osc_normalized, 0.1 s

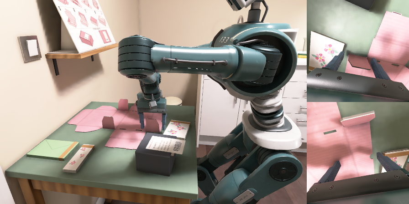R 398 -38 804, -15 9 -98, -99 -7 14, 109. L 370 75 812, 0 0 -100, 100 6 0, 80. Base. Camera 186 785 1217, 23 -90 -37, -97 -24 -2

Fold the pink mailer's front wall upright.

[-0.007, -0.003, -0.014, 0.000, 0.000, 0.000, -1.00, 0.022, 0.002, -0.001, 0.000, -0.009, -0.007, -0.45, 0.000, 0.000, 0.000]
